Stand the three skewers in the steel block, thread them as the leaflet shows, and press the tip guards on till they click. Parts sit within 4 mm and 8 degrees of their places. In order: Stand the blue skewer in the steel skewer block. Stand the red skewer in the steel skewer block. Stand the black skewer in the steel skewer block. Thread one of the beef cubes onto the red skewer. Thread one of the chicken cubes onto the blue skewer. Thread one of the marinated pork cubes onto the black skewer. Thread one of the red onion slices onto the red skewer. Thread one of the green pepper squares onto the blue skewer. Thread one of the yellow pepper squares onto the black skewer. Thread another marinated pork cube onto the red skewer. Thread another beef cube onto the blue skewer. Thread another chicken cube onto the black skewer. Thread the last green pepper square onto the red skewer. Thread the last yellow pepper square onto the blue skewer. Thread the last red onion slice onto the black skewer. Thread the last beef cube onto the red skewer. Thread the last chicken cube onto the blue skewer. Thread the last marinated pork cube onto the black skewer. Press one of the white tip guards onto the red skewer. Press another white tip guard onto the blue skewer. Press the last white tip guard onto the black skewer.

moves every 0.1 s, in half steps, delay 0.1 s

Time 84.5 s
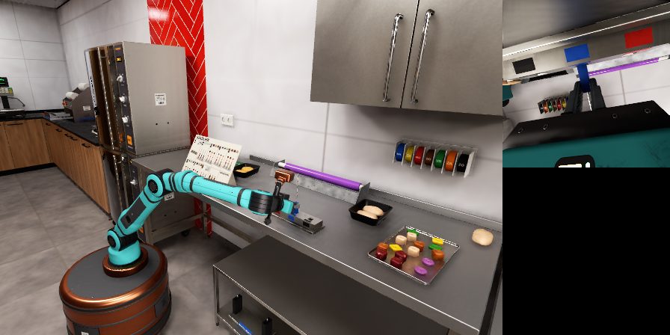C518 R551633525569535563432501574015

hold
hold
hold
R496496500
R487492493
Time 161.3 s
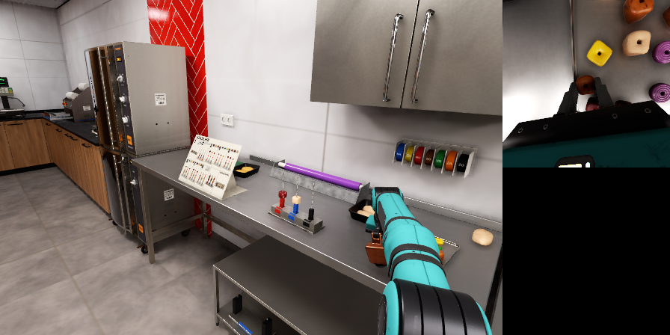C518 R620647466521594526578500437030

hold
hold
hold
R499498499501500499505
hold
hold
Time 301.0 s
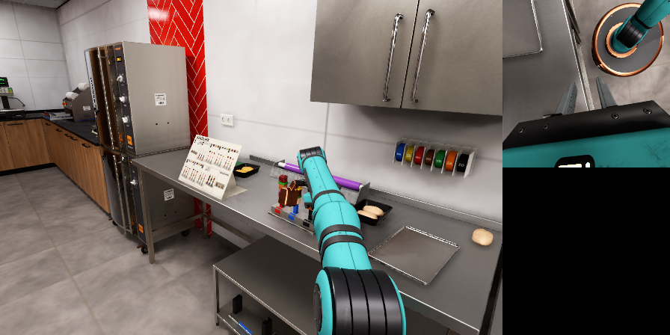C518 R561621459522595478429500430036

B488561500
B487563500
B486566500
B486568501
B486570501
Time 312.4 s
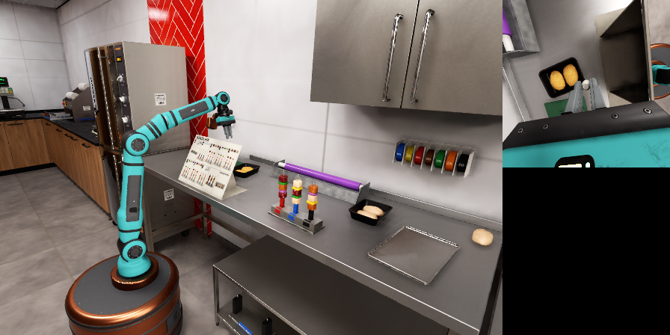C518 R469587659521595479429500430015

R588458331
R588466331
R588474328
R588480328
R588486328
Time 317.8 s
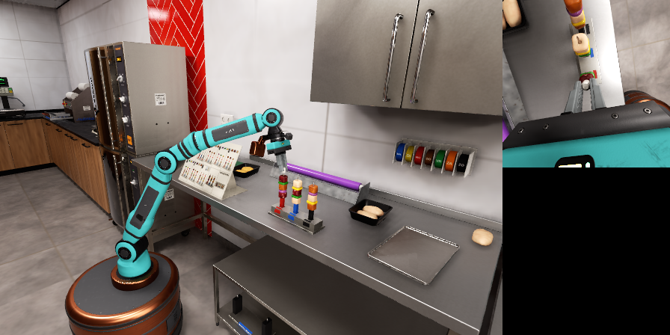C518 R537598539522595478429500430015

hold
R497496500
hold
R496488502
R494476505
R486460525
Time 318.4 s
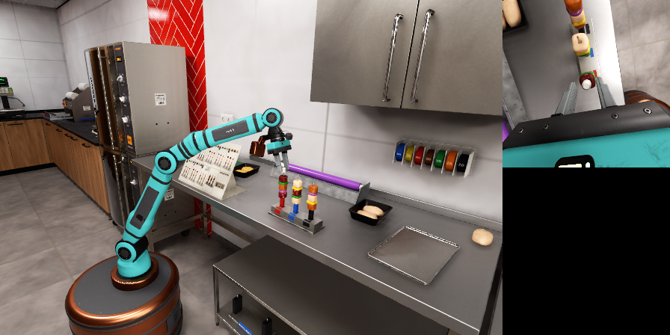C518 R537597539521595478429500430036

R475446549
R462444586
R451448621
R444460649
R444472663
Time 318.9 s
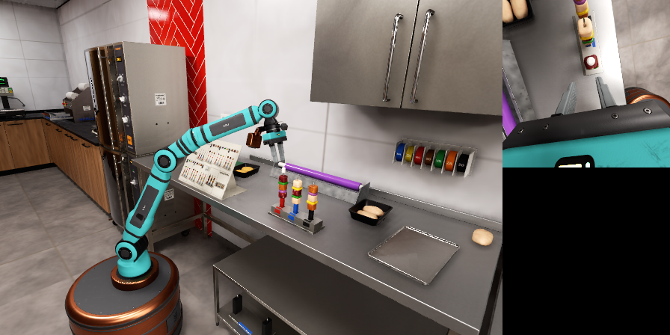C518 R531588555522595478429500430036

R443480670
R444488673
R443494675
R443498675
R441504674
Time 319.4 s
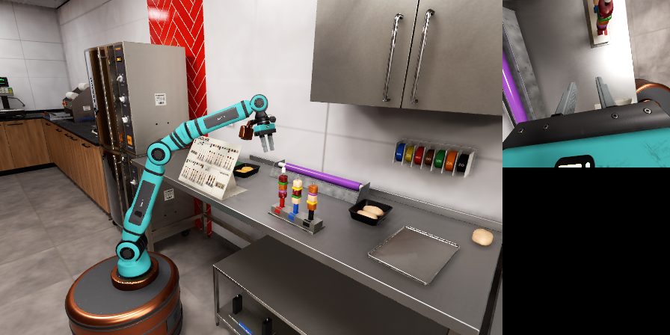C518 R521586587522595477429500430036

R440508673
R436516672
R434522671
R433530668
R434536668
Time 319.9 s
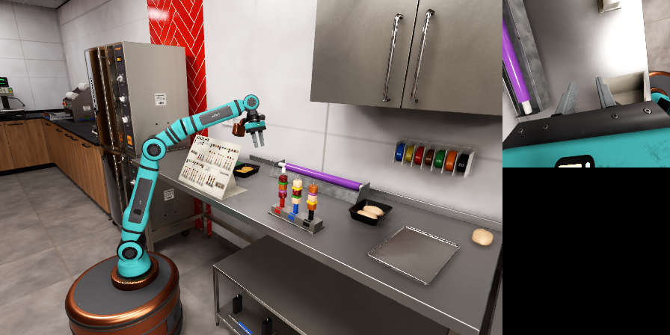C518 R511589615522595477429499430036

R432542664
R432548664
R434548651
R439546637
R451536608
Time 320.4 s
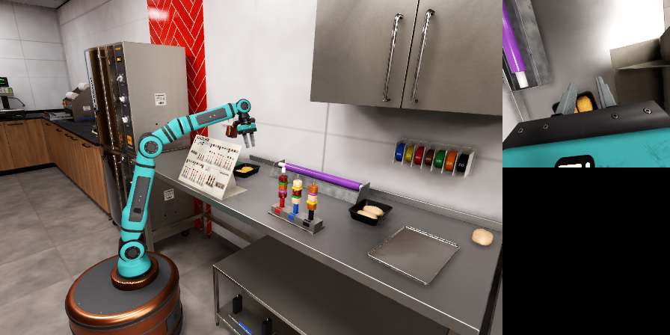C518 R498598648522595477429500430036

R464528578
R478516549
hold
hold
hold
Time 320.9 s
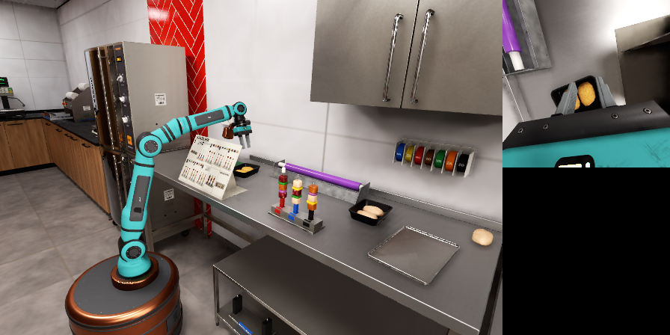C518 R493602658522595478429500430036

hold
hold
hold
R497498498
R498500496
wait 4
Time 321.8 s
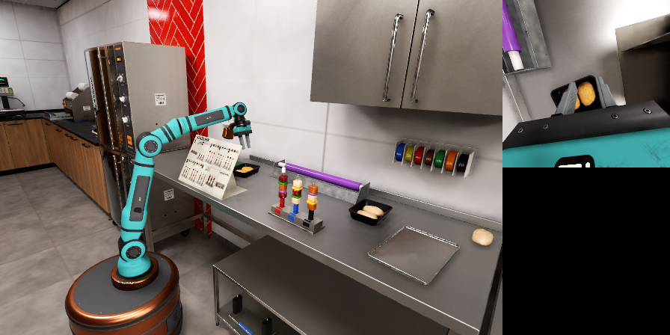C518 R494602658522595478429500430036

B500502500
B498509500
B496521500
R496496502 B494535500
B493547500
B491556499
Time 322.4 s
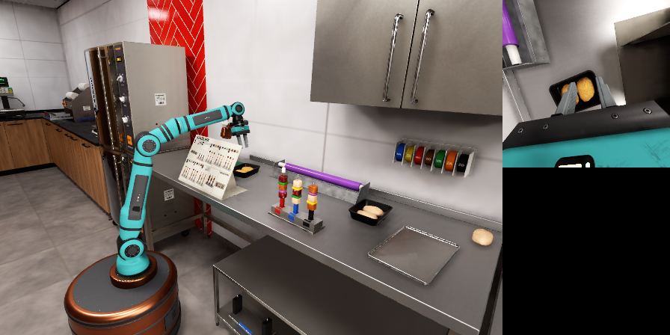C518 R489602663521595478429500430036

B490563499
B489567500
B489569500
B489568500
B489564500
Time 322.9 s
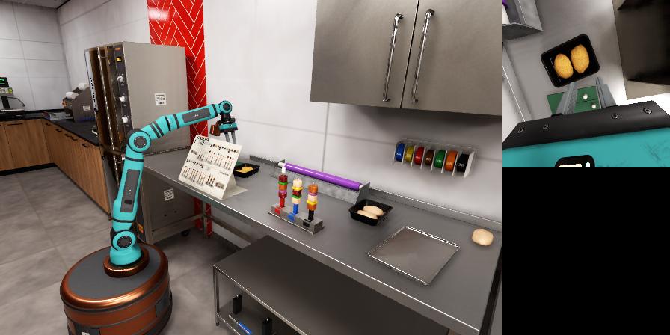C518 R465602689521595478429500430036

B490557500
B492548500
B494537500
B496524500
B498511500
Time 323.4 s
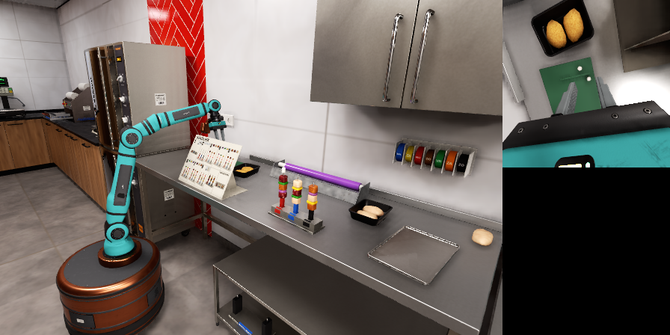C518 R448602707522595478429500430036

hold
hold
hold
hold
R497510500
R498526499
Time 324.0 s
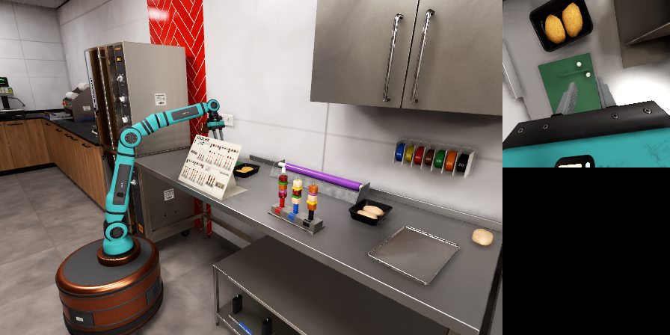C518 R448602708522595478429500430036

R498556499
R497586498
R497618498
R497642498
R496644499
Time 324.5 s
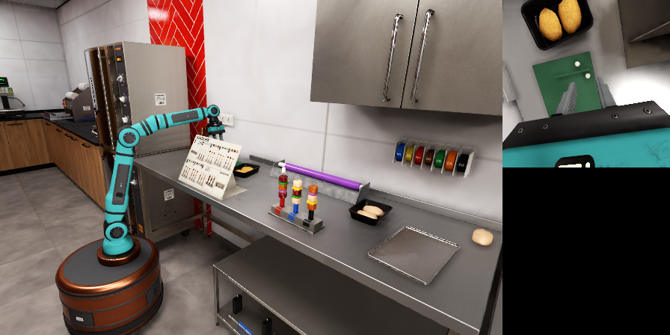C518 R448616708521595478429500430036

R496634499
R496604499
R496572499
R497540498
hold
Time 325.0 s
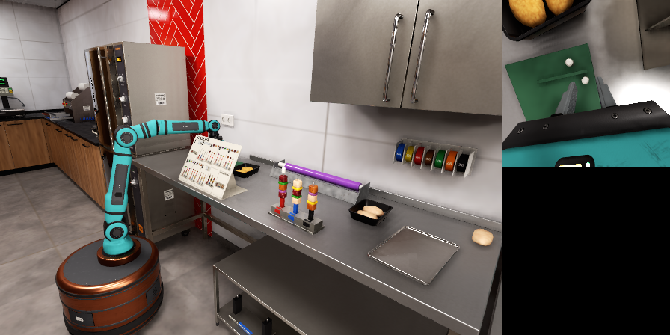C518 R448638708522595477429500430036

R498506499
hold
hold
hold
R503502502
R508508503
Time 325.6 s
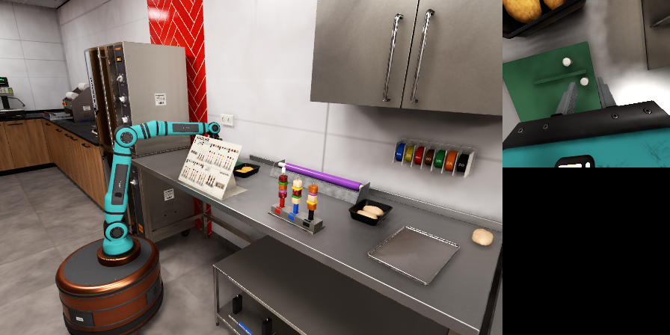C518 R448640708522595478429500430036

R509524502
R506538502
R503542500
R500536500
R498524499
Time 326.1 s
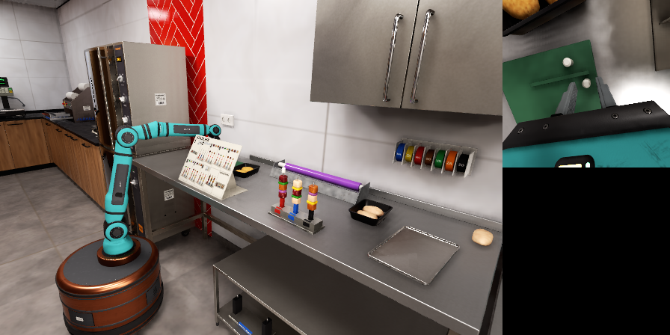C518 R449645708522595478429500430036

hold
hold
hold
R497498500501500498464
hold
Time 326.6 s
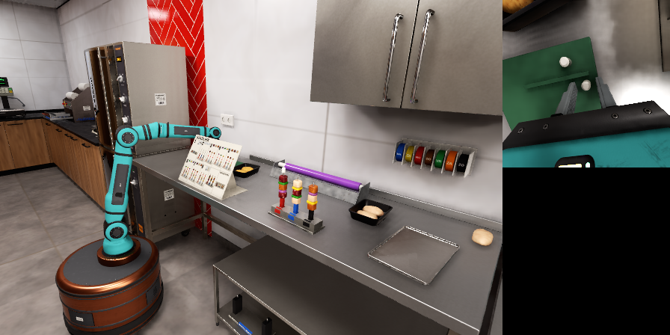C518 R449648708522595478429500430036

hold
hold
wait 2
R498482499
R500464497
R500426490
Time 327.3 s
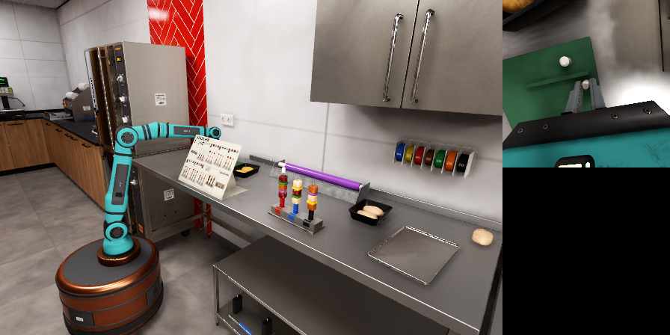C518 R449647708522595478429501430015

R503392480
R507360460
R512340441
R517334422
R519332409
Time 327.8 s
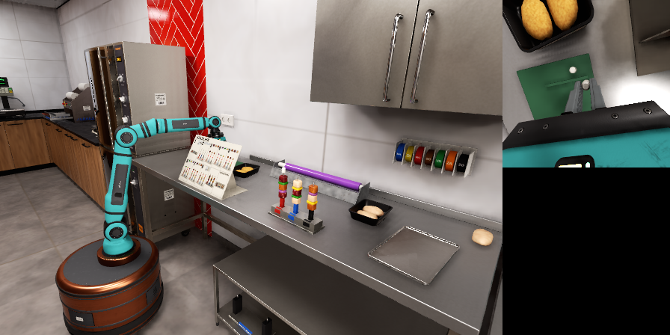C518 R451623701522595479429501430015

R523336397
R524340390
R527348380
R528358368
R531372355
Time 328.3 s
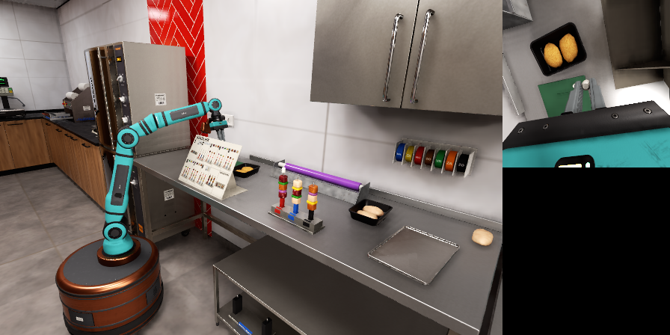C518 R456594681522595479429501430015

R532388343
R534408332
R534428324
R533452316
R536474313
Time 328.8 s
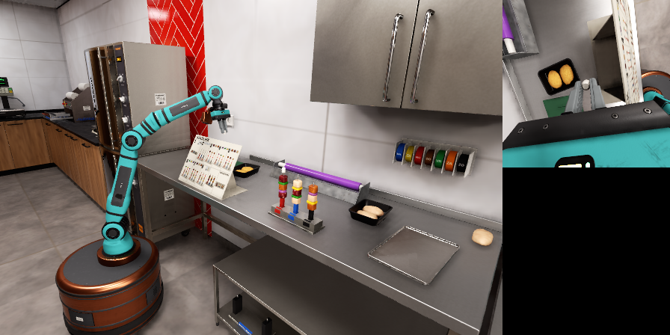C518 R463577651522595479429501430015

R534494309
R534510309
R534524309
R533534313
R530540324
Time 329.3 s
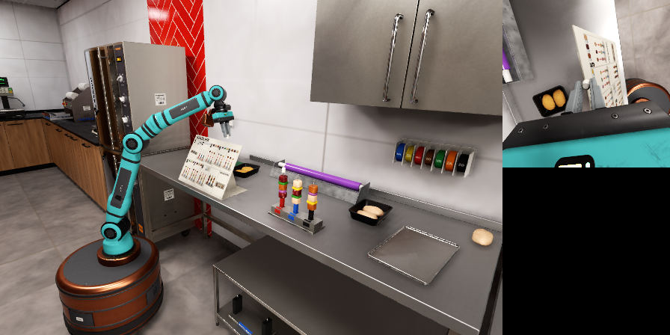C518 R469578616522595479429501430015

R526542341
R519536376
R513528411
R506516449
hold
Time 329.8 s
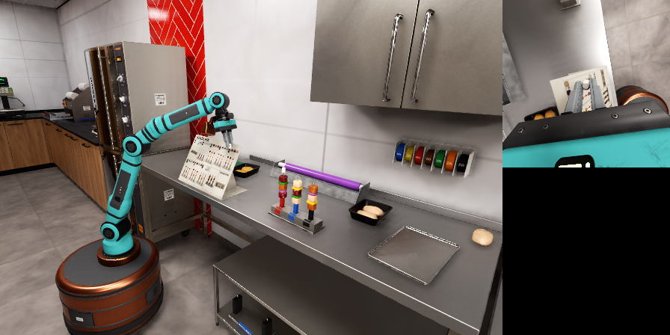C518 R474585593522595479429501430015

hold
R498498496
hold
hold
hold
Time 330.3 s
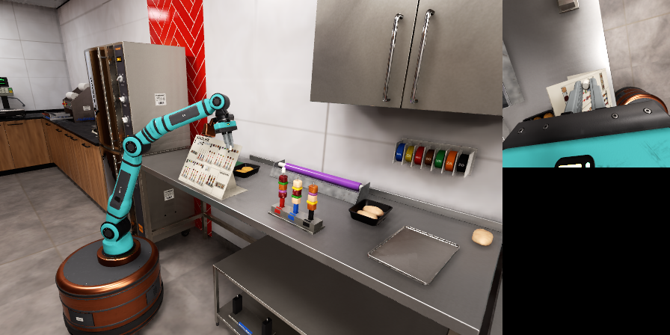C518 R474585592522595478429501430015

hold
R496498502
R495496504
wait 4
B500498500
B502491500
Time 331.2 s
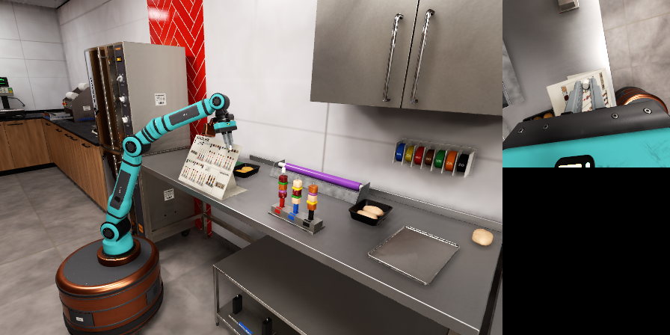C518 R474585592522595478429501430015

B504481500
B506470500
B507460500
B509451500
B510444500
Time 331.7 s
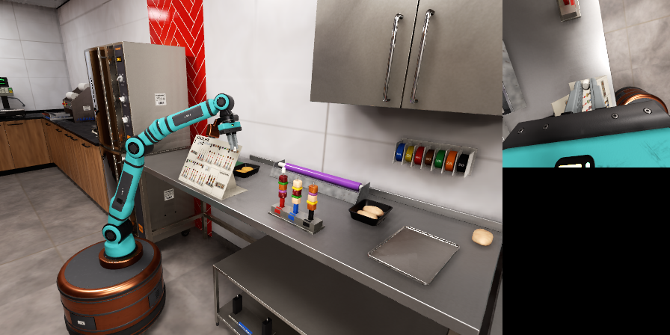C518 R483585582522595478429501430015

B512438500
B513432500
B514428500
R497498500 B513426500
B513426500
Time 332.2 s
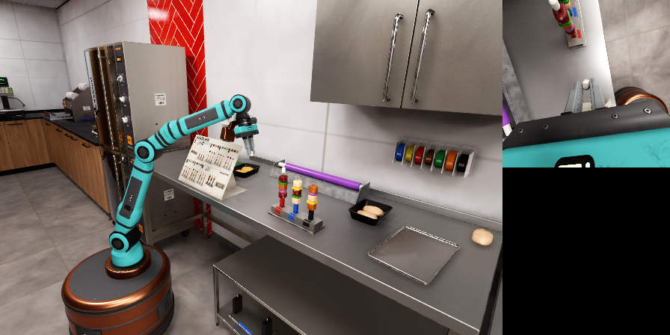C518 R506586558522595478429501430015

B513427500
B513430499
B513435499
B512441500
B510448500
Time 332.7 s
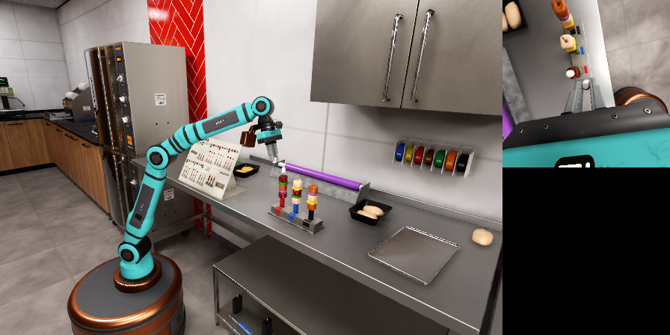C518 R530586532522595478428501430015

B508456500
B506465500
B504476500
B502487500
hold
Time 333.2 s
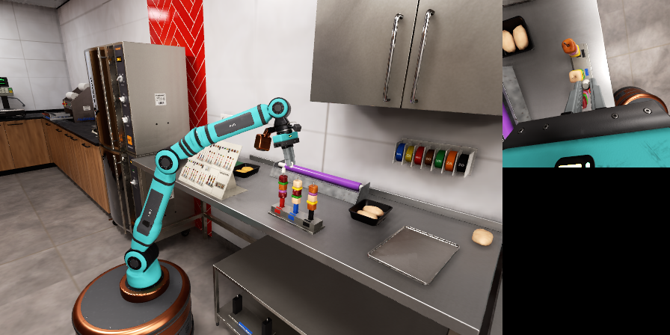C518 R543586519522595478429501430015

hold
hold
hold
R508502506
R518506516
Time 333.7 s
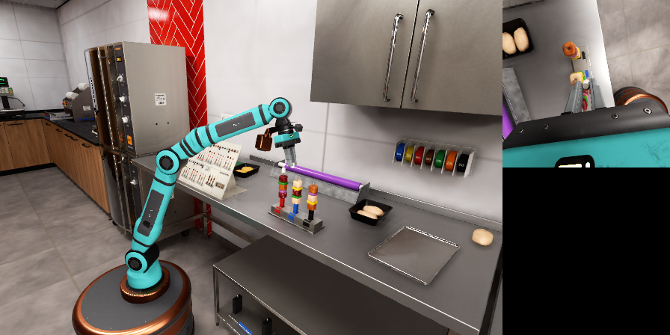C518 R543585519522595478429501430015

R532516527
R542528534
R535534529
R522534521
R507526510
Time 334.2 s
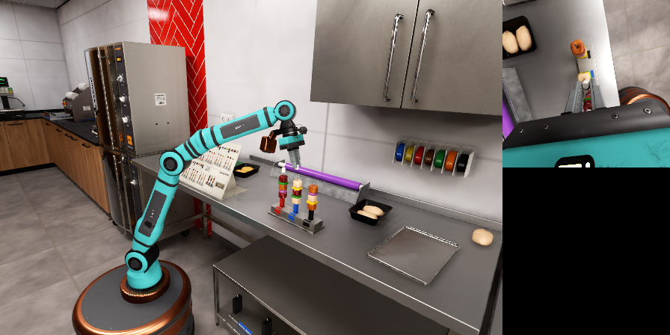C518 R549590524522595478428500430015

R499514504500500500500
hold
hold
hold
hold
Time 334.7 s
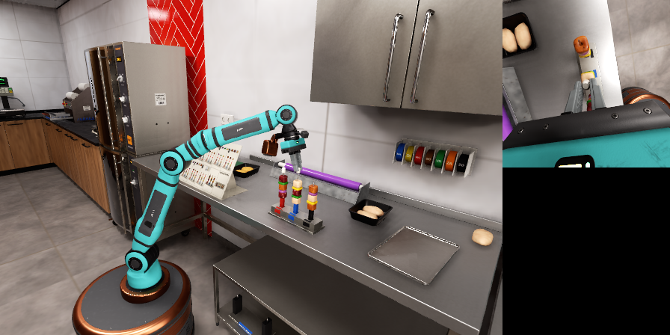C518 R550593524522595478428500430015

R497504500
R496510502
R496518502
R496520502
R494520501
R497520500
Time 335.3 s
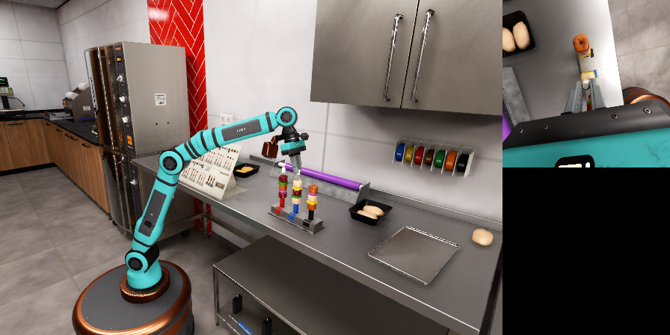C518 R550596525522595478428500430015

R497514500
hold
hold
hold
R497498500500500500500
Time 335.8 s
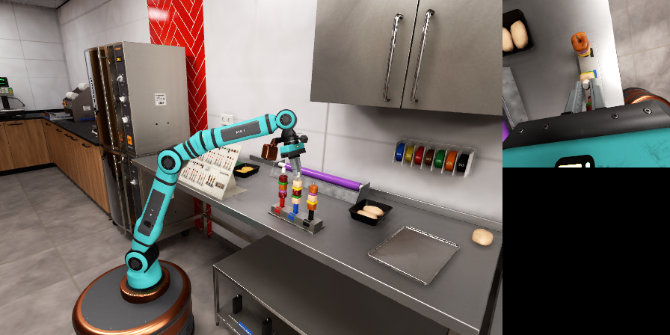C518 R550597525522595478428500430015

hold
hold
hold
R497496500
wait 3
R496496502500500500521
hold
hold
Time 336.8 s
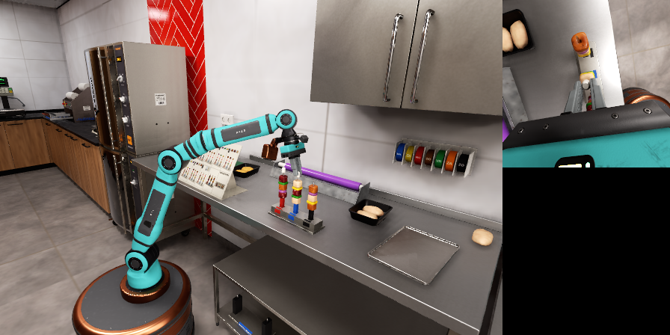C518 R550597525522595478428500430025

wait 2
R497492500
R496484502
R490468517
R477452540
R465442576
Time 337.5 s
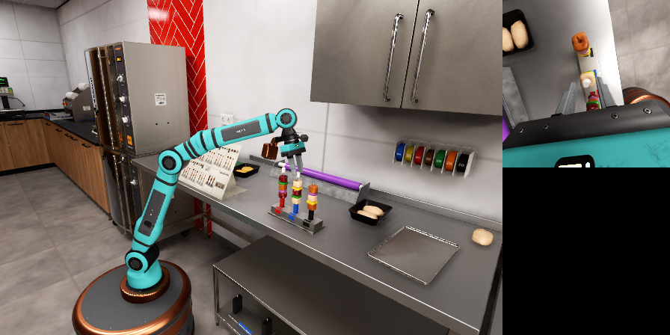C518 R550595525522595478428500430036

R453444612
R457466640
R468490659
R485516666
R500536670
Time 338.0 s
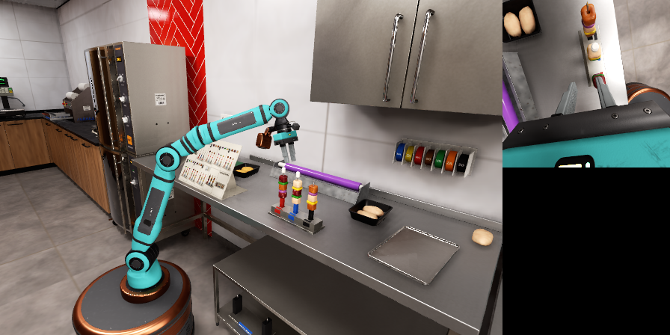C518 R543588547522595477428500430036

R509544672
R512544671
R512542674
R512538674
R511532666
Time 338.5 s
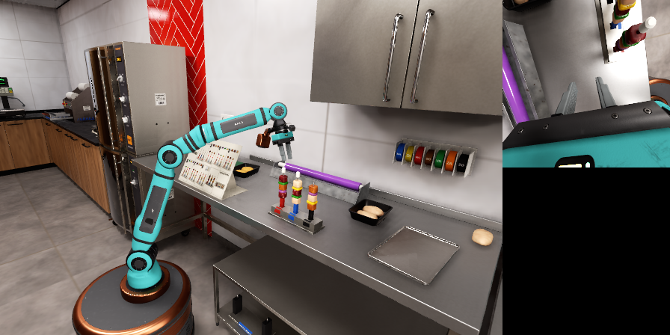C518 R545597579522595477428499430036

R509528652
R506522622
R502514591
R500508557
R499504532
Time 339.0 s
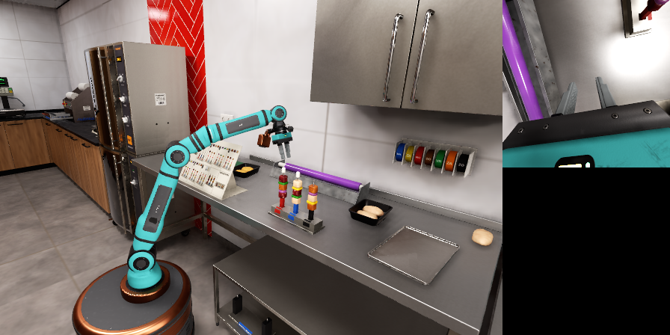C518 R547602604522595477428500430036

hold
hold
hold
hold
B500502500
B498508500
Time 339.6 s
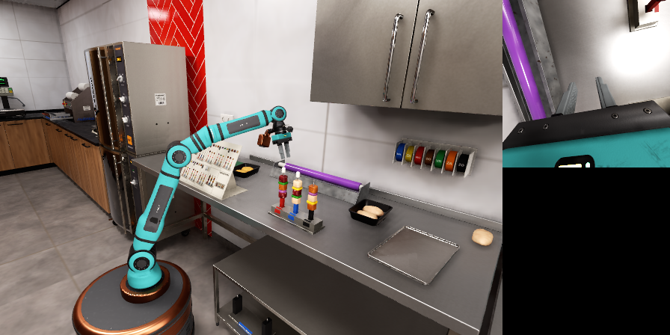C518 R547602607522595478428500430036

B497517500
B495526500
B493534500
B491542500
B490549500
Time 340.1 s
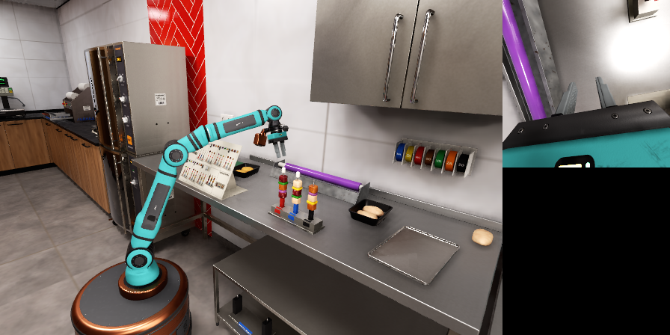C518 R541602613522595478429500430036

B489556500
B488562500
B487567499
B486571500
B485574500
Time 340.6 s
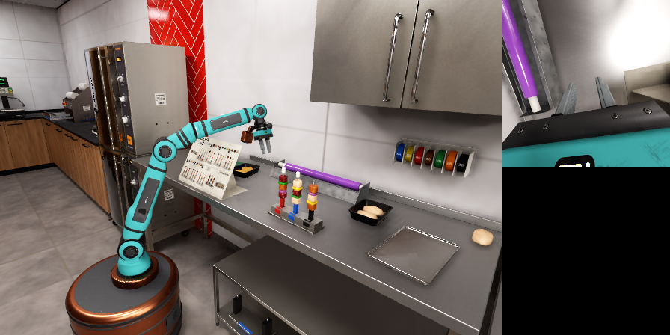C518 R518602636522595478428500430036

B485575500
B485576500
B485576500
B485575500
B485572500
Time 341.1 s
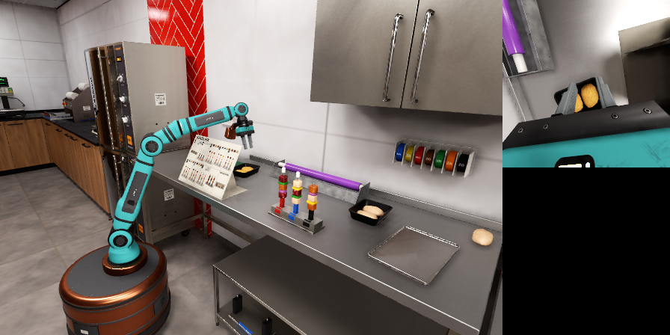C518 R492602664522595478428500430036

B486568500
B487564500
B488559500
B489553500
B491545500
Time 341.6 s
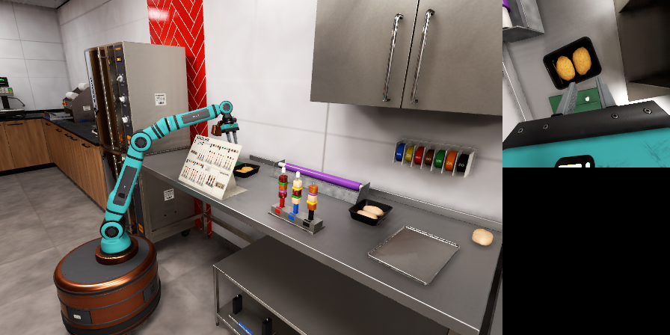C518 R469602687522595478428500430036

B493537500
B494529500
B496521500
B498512500
hold
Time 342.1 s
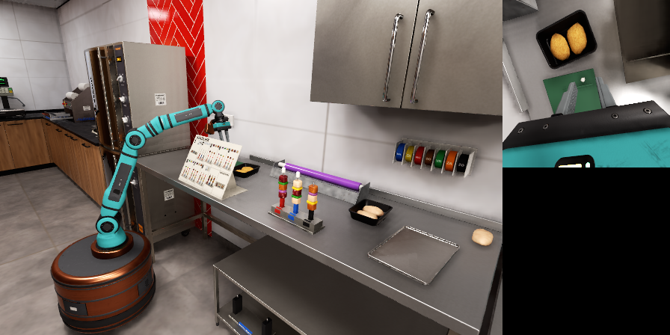C518 R458602698522595477428500430036

hold
hold
hold
hold
R498508503
R500526507
